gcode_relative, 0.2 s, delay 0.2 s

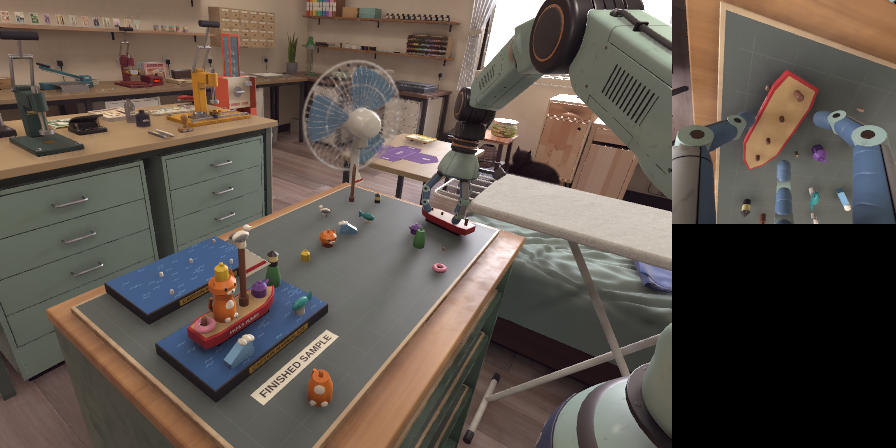R 424 -477 58, 1 11 -99, 25 96 11, 75, tips 0 -45 147, 40 23 147, -40 23 147. Base. Camera 136 399 433, 52 -73 -44, -80 -60 6

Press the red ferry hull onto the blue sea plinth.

G91 G1 X0.1 Y0.2 Z-6.4 A0.0 B0.0 C0.0 S61.5
M100 (thumb) 0.0 3.7 -0.8
M100 (index) -3.7 -2.1 -0.9
M100 (middle) 3.7 -2.0 -0.8
